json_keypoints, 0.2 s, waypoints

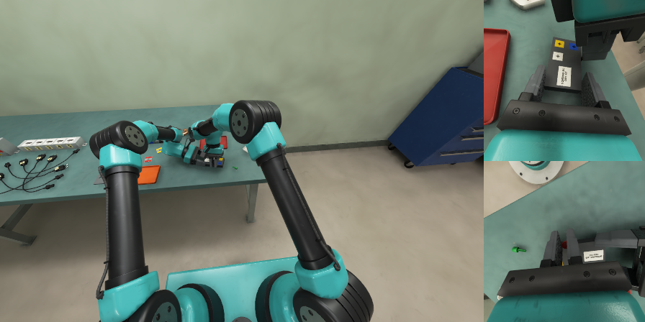R 613 77 45, -36 8 -93, 23 97 0, 12. L 669 129 26, -21 -91 -37, -98 22 1, 59. Camera 48 -9 698, 65 -7 -75, -11 -99 0
{"right": {"points": [656.0, 66.9, 156.6, 609.2, 61.1, 45.2, 616.3, 92.0, 45.1]}, "left": {"points": [694.1, 237.2, 70.7, 630.5, 137.3, 26.6, 707.8, 119.8, 25.9]}}

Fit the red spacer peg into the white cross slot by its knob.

{"right": {"points": [637.4, 71.4, 162.4, 609.5, 61.3, 45.2, 616.4, 91.3, 45.0]}, "left": {"points": [694.0, 237.1, 70.6, 636.5, 136.1, 26.5, 699.8, 121.3, 25.9]}}
